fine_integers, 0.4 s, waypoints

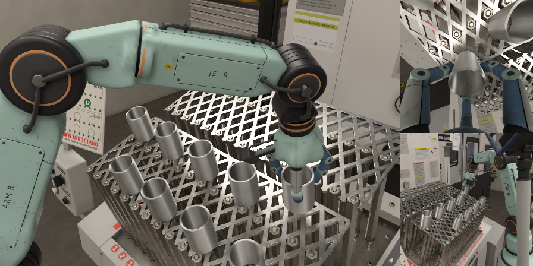R 463 -250 1186, 29 0 -96, 83 49 25, 53, tips 0 -34 146, 31 19 146, -28 17 145. Base. Camera -72 -512 1616, 61 62 -49, 71 -70 1
46254,-25033,118627,14472,24878,2110,5263,0,-3362,14589,3141,1882,14609,-2817,1661,14530,0,0,0

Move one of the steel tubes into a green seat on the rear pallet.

55285,-22498,121714,14455,24876,2135,3898,0,109,12889,-943,-589,12030,1058,-567,11961,16,-3,0
